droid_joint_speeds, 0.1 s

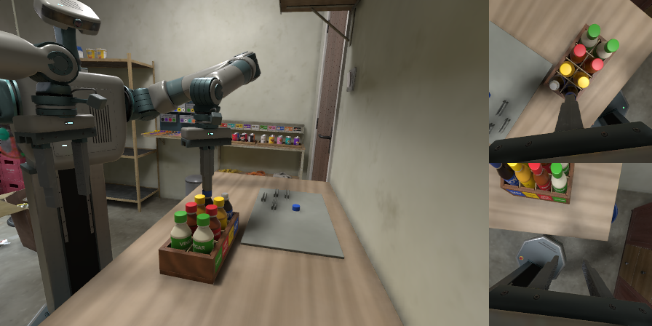R joints 105 40 -93 136 -78 87 -108, 407 -155 979, 1 0 -100, 40 -92 0, 60. L joints 116 33 -116 118 -76 70 56, 519 140 950, 2 0 -100, -36 -93 0, 0. Torso joints 648. Base. Camera 978 -325 1180, -56 79 -24, 81 59 4

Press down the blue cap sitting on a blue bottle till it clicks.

[0.00, 0.00, 0.00, -0.01, 0.00, 0.00, -0.01, 0.53, 0.19, 0.02, 0.12, -0.04, 0.21, 0.16, -0.08, 1.00, -0.001, 0.000, 0.000, 0.00]
